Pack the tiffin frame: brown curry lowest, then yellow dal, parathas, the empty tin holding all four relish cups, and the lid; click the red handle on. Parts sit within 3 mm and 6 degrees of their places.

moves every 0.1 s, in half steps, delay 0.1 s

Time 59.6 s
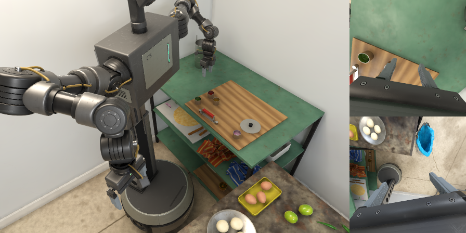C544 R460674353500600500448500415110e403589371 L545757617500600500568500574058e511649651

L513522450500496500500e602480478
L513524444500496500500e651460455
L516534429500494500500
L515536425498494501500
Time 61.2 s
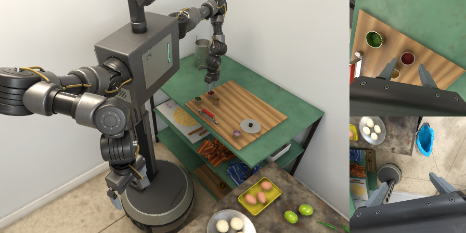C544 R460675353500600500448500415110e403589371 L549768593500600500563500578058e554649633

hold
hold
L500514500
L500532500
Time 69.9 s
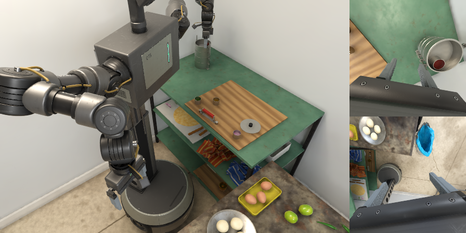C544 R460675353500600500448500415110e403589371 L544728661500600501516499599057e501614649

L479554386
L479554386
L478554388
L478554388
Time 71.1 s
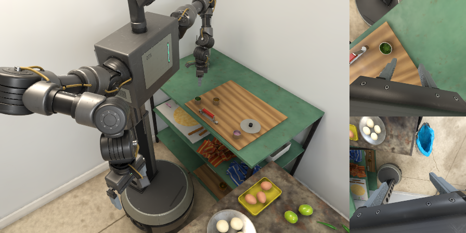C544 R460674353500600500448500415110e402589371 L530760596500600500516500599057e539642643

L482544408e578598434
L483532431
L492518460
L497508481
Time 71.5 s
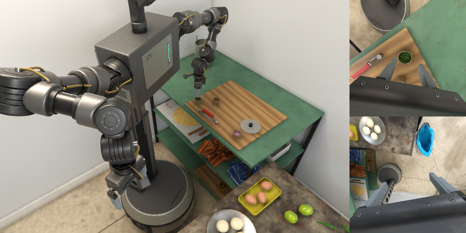C544 R460675353500600500448500415110e403589371 L527768580500600500516500599057e556660629

hold
hold
hold
L500516503
L500532503
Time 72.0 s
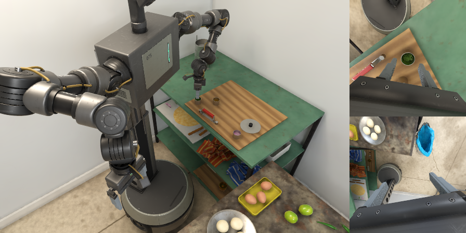C544 R460674353500600500448500415110e403589371 L526768579500600500516500599057e558662627

L500544503
L500544500
L500540500
L500530500499500498500
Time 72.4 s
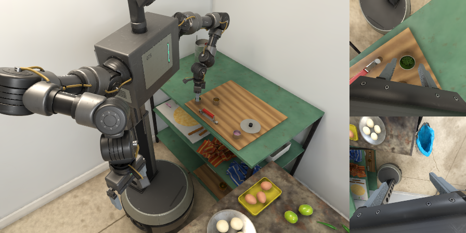C544 R460675353500600500448500415110e403589371 L526776579500600500516500599057e558667625

L498516501
hold
hold
L500500500500500500481
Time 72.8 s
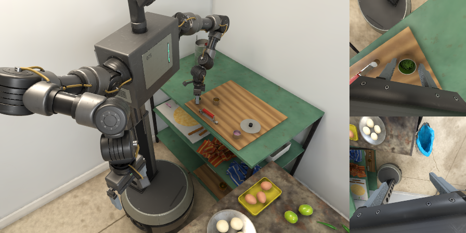C544 R460674353500600500448500415110e403589371 L526780579500600500516500599057e558670624

hold
hold
hold
hold
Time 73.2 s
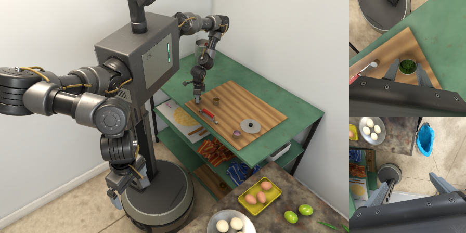C544 R460675353500600500448500415110e403589371 L526780579500600500516500599043e558670624

L500500500500500500493
L500500500500500500504
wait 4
L500480503
L501460510
L503442534
L502438561
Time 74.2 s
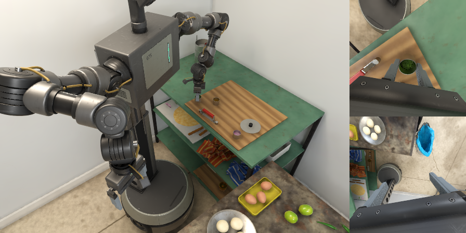C544 R460675353500600500448500415110e403589371 L526775580500600500516500599043e557667626

L501440588
L503444602
L504448610
L505448611e417392544
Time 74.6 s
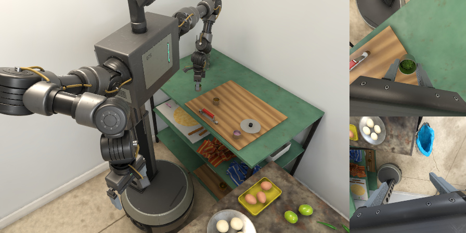C544 R460674353500600500448500415110e403589371 L527763597500600500516500599043e547648638

L506448608
L506448608
L503450608
L505450611
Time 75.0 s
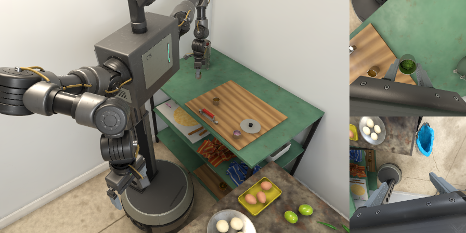C544 R460675353500600500448500415110e403589371 L529754619500600499516501599043e532628645

L506450608
L507450607
L506450608
L506450608
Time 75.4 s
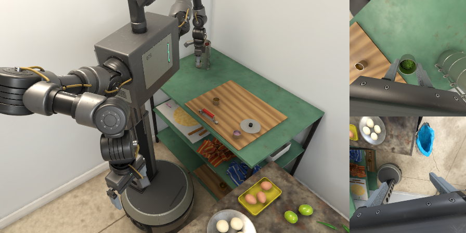C544 R460674353500600500448500415110e403589371 L530744640500600499516501599043e521613646

L504450610e471464493
L505450611e475472495
L505450611e483480496
L505452611e490490498
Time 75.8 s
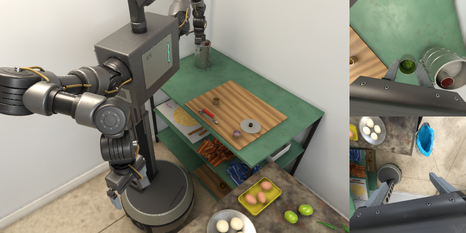C544 R460674353500600500448500415110e403589371 L532734661500600499516501599043e515606644

L505464614
L505474614
L506484608
L506490597503502500500
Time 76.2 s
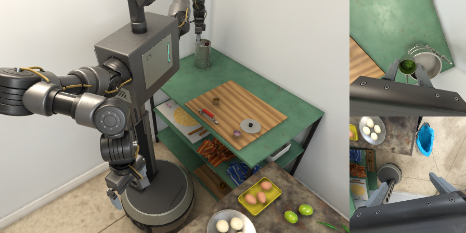C544 R460675353500600500448500415110e403589371 L533727683500600499516501599043e515606645

L504498576
L503504553
L501504526
hold
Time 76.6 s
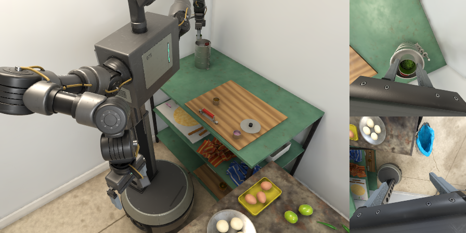C544 R460674353500600500448500415110e403589371 L534727696500600500517500599043e517614647

hold
hold
hold
L498516501498500501500
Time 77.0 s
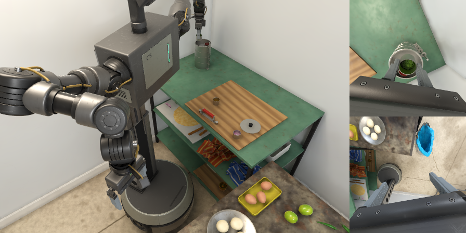C544 R460675353500600500448500415110e403589371 L534727696500600500517500599043e517615647

L497530503
L498536501
L500530503
L500530500
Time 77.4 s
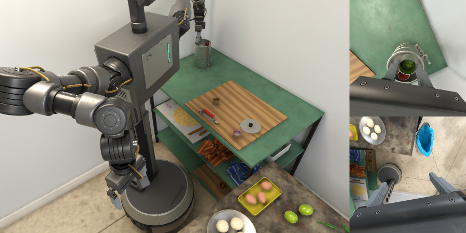C544 R460674353500600500448500415110e403589371 L534732697500600500517501599043e517619648

L500534500
L499540498
L500542500
L500538500
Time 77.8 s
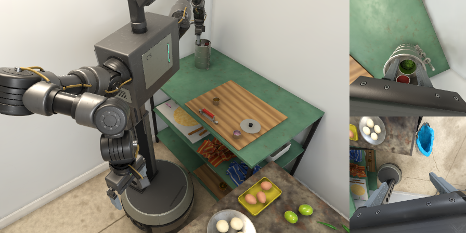C544 R460675353500600500448500415110e403589371 L534739697500600500517500599043e518625649

L501528502
L500516500
hold
L499500498
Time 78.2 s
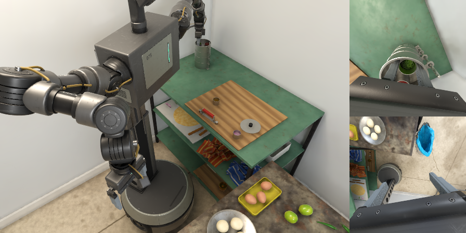C544 R460674353500600500448500415110e403589371 L534744697500600500517500599043e519630650

hold
hold
L500500500500500500510
L500500500500500500505
hold
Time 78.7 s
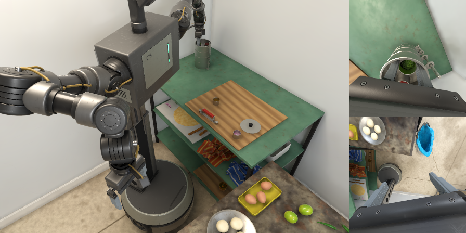C544 R460674353500600500448500415110e403589371 L534744697500600500517500599049e519630650

hold
L498488501
L498466501
L499436498
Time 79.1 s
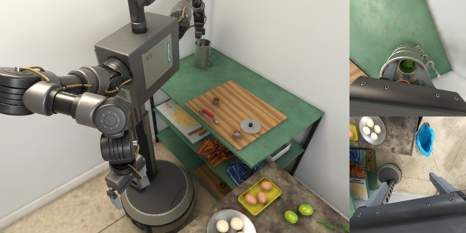C544 R460674353500600500448500415110e403589371 L534743697500600500517500599048e519629650

L500408494
L504412471500506500509
L514448433500516500500e506420476
L521492401500524500500
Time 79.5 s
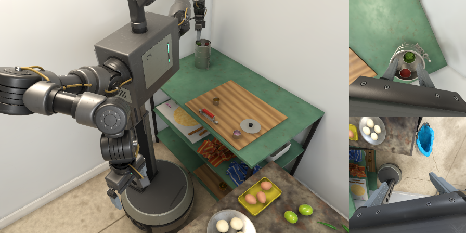C544 R460674353500600500448500415110e403589371 L534728694500600500519500598051e517616647

L524520390499526498500
L526532386497528500500
L524536390498528501500
L522538390500528500500
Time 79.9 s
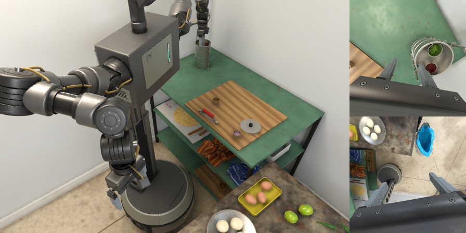C544 R460675353500600500448500415110e403589371 L539731672500600500536500593057e520607644

L522538390500526500500
L522540390499526498500
L523542388498528501500
L524544390500528500500
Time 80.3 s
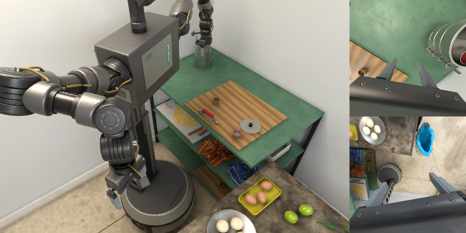C544 R460675353500600500448500415110e403589371 L542739651500600500553500585057e525608643

L523542391500526500500
L521542392499526498500
L523542391498528501500
L522542390498528501500
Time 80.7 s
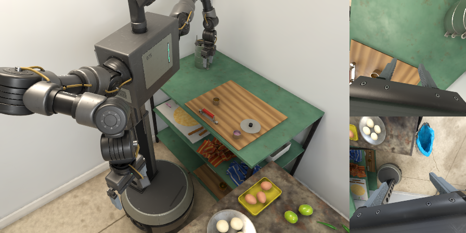C544 R460674353500600500448500415110e403589371 L546747630500600500567500574057e532616643

L523542388500528500500
L523544388500526500500
L524544390500526500500
L523542391500528500500
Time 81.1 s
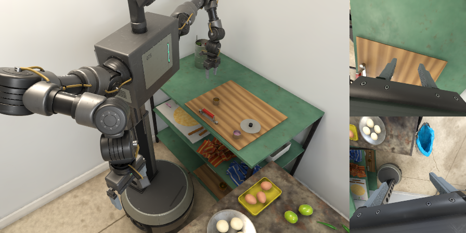C544 R460675353500600500448500415110e403589371 L550755608499600500580501560057e541630641

L523542391500528500500
L521540392500526500500
L521538398500524500500
L518532416500522500500
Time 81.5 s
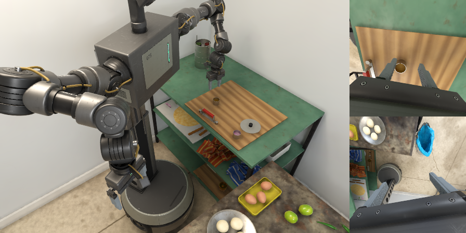C544 R460674353500600500448500415110e403589371 L554764587499600500589501545057e551650635

L513524439500516500500
L507514465500508500500
L501506483
hold
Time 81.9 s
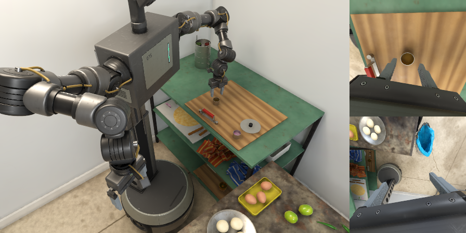C544 R460675353500600500448500415110e403589371 L556768576499600500593501536057e557662627

hold
hold
L500518503499502498500
L500534503
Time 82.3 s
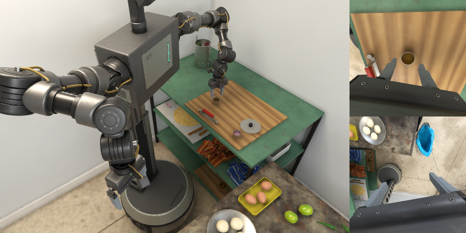C544 R460674353500600500448500415110e403589371 L556768576499600500593501536057e557663627

L498546504502500499500
L501546502
L500542500e505522488
L500530500
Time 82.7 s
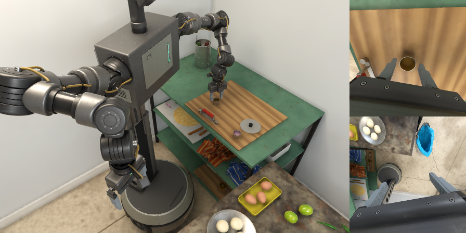C544 R460674353500600500448500415110e403589371 L556777576500600500593500536057e557667626

L500516500
hold
hold
L500500500499500498481
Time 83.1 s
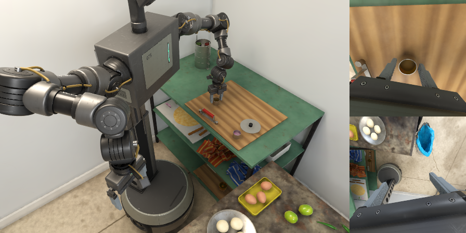C544 R460675353500600500448500415110e403589371 L556780576500600500593500536057e558669624

hold
hold
hold
hold
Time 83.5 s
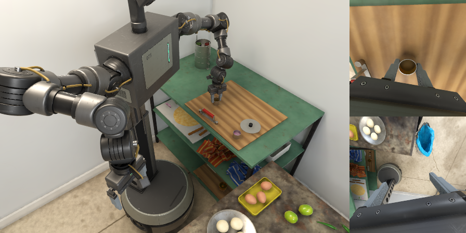C544 R460675353500600500448500415110e403589371 L556780576501600500593499536043e558669624

hold
L500500500500500500494
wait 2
L500480503
L499458511
L496438535500504500500
L491432563501508502500
L489432588500512500500
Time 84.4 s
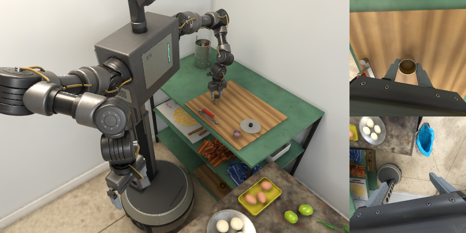C544 R460675353500600500448500415110e403589371 L556773579501600500594499535043e557663628

L486436601500512500500
L484440608500512500500
L484440608498514501500
L487440608498514501500
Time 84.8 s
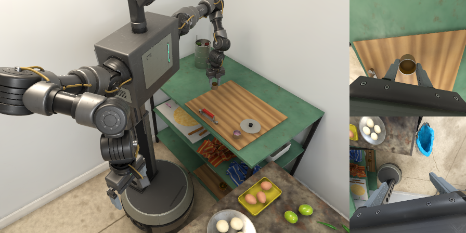C544 R460674353500600500448500415110e403589371 L554761597501600500596499528043e548643638

L489440607500512500500e443400520
L487440605500512500500e441410514
L487440605500512500500e447416506
L486440607500514500500e452422499
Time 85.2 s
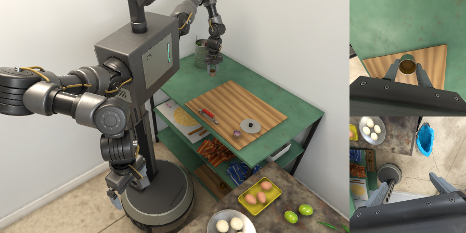C544 R460675353500600500448500415110e403589371 L552749618500600500598500519043e537623642

L486440607500514500500e455428496
L486442607500512500500e456438495
L487440608503512500500
L487440608503512500500
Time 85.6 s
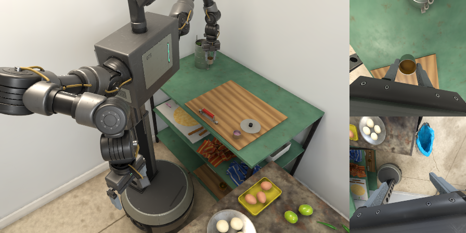C544 R460674353500600500448500415110e403589371 L550737639500600499599500510043e528609642

L487440608500514500500
L487442608500514500500
L487446608500512500500
L485458612501512502500
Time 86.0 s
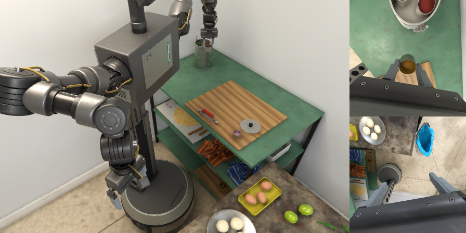C544 R460675353500600500448500415110e403589371 L548726660500600500600500501043e522601640

L485474615500512500500
L485492618500514500500
L488508618502514499500
L488522610503512500500
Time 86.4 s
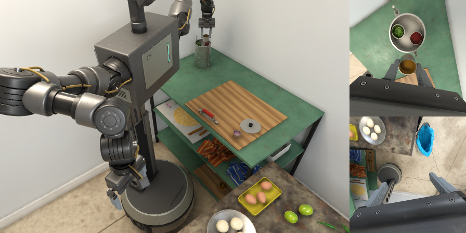C544 R460675353500600500448500415110e403589371 L545720682500600499600500493043e522603642

L488532594503510500500
L493534569503508500500
L495528544
L497516521502502499500
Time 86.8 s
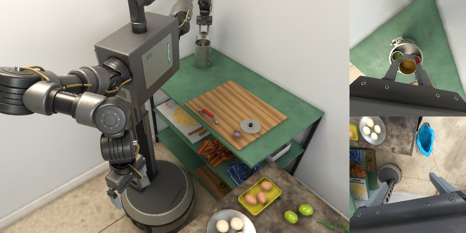C544 R460674353500600500448500415110e403589371 L544725701500600500599500485043e524618646

L498506507
L500500500500500500500
hold
hold
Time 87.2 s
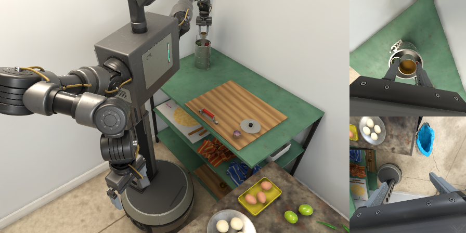C544 R460674353500600500448500415110e403589371 L543727703500600500599500484043e524622647

L501516502
L501530502
L501536502
L500532503
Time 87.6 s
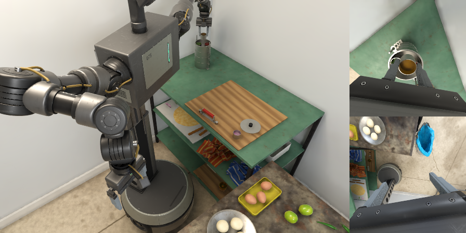C544 R460675353500600500448500415110e403589371 L544730704500600500599500484043e524625647

L500530500
L500532500
L500538500
L501540502
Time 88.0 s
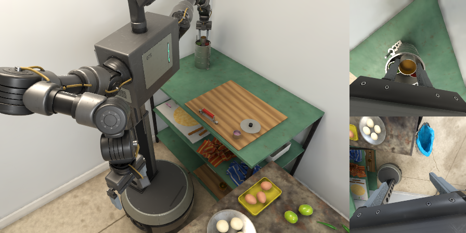C544 R460674353500600500448500415110e403589371 L544736704500600500599500484043e525630648

Re500500500 L502536506e469556510
L501528502e466564513
L496520495498500501500e480550507
Le494524500
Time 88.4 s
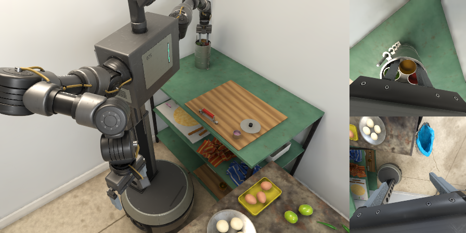C544 R460675353500600500448500415110e403589371 L544743704501600500599499484043e521640650

hold
hold
hold
L499502498500500500510
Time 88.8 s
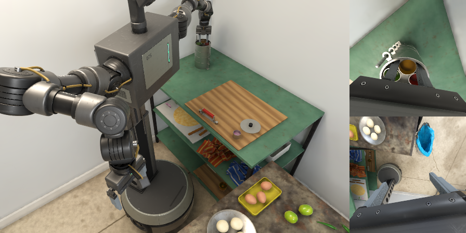C544 R460675353500600500448500415110e403589371 L544744704500600500599500484043e520643650

L499502498500500500505
hold
L500500500
hold
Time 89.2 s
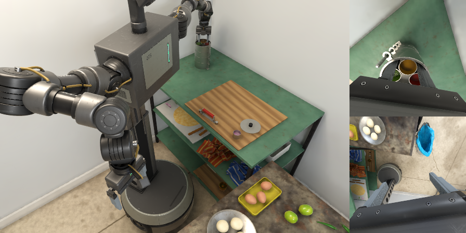C544 R460675353500600500448500415110e403589371 L544745704500600500599500484048e520643650

hold
L500492500
L500470500
L499442498
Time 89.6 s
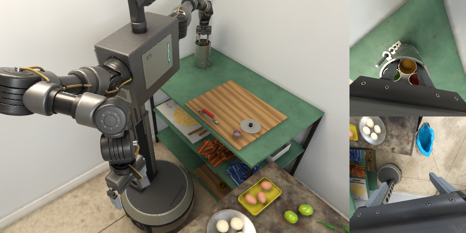C544 R460674353500600500448500415110e403589371 L544744704500600500599500484048e520643650

L500410494
L502402477500500500510
L511424438
L519460402
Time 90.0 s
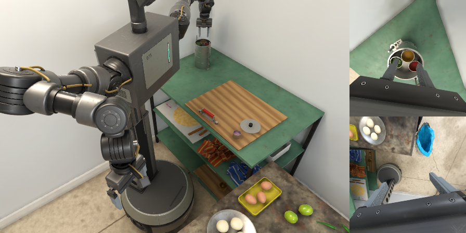C544 R460674353500600500448500415110e403589371 L544728701500600500599500484048e516630650

L524484380
L526498376
L524510377
L524520377e479506503
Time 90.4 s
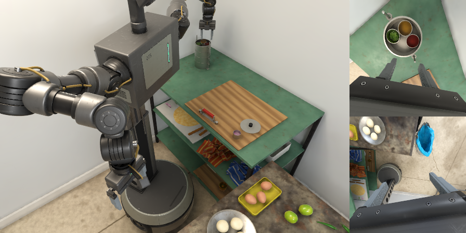C544 R460675353500600500448500415110e403589371 L548724679500600501599500484058e506619650

L524526377
L524530377
L522530378
L522532378
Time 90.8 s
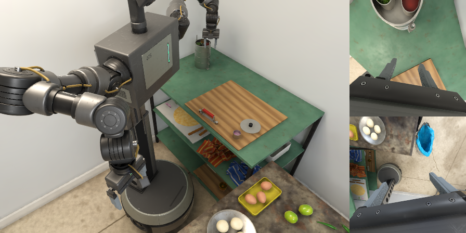C544 R460674353500600500448500415110e403589371 L552729655500600501599500484058e503621651

L524530380
L524530380e548534501
L522530381
L524530380
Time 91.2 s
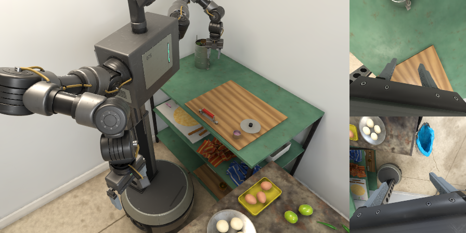C544 R460674353500600500448500415110e403589371 L556735632500600500599500484058e511625651

L522530381
L524530380
L522530378
L522530381
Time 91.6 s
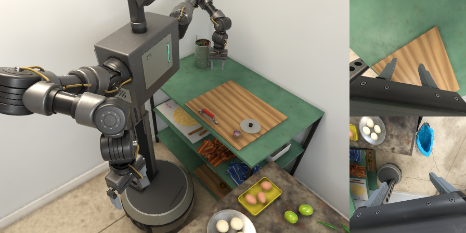C544 R460674353500600500448500415110e403589371 L560741608500600500599500484058e528633647

L522530384
L522530381
L522530381
L524530380
